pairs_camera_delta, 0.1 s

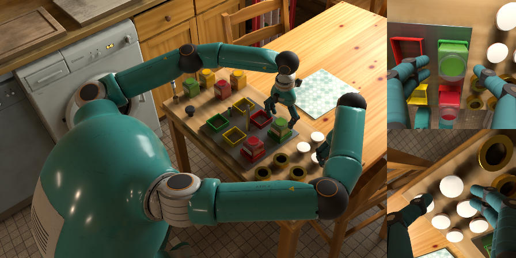R 445 98 1117, 11 68 72, -99 16 0, 57, tips 0 -38 146, 12 36 146, -12 36 146. L 300 -36 1223, 11 67 73, 60 54 -59, 67, tips 0 43 145, 12 -41 147, -12 -41 146. Base. Camera 1747, -11 -68 -73

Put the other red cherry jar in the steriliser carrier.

R: position x=+0 y=+0 z=+0 thumb thumb_x=+0 thumb_y=+0 thumb_z=+0 index index_x=+0 index_y=+0 index_z=+0 middle middle_x=+0 middle_y=+0 middle_z=+0 | L: position x=-15 y=-28 z=-8 rotation rx=+0.0 ry=+0.1 rz=+0.2 grip=+3 thumb thumb_x=+0 thumb_y=+2 thumb_z=+0 index index_x=+0 index_y=-2 index_z=+0 middle middle_x=+0 middle_y=-2 middle_z=+0 | base forward=+0 left=+0 turn_left=+0.0
